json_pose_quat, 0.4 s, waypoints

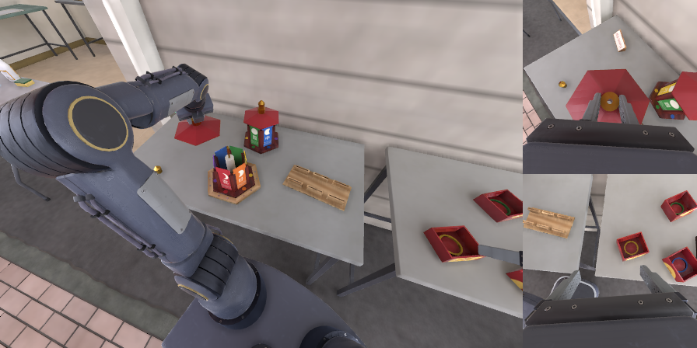R 408 -327 279, 46 20 -87, 41 -91 0, 110. L 393 560 267, 27 51 -82, 88 -48 -1, 32. Camera 35 42 674, 53 34 -78, 55 -84 0
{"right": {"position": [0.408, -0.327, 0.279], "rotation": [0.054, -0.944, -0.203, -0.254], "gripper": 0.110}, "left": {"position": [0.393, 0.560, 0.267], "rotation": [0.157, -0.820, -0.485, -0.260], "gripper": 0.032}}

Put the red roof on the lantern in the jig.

{"right": {"position": [0.408, -0.328, 0.279]}, "left": {"position": [0.394, 0.445, 0.278], "rotation": [0.165, -0.803, -0.513, -0.255], "gripper": 0.016}}
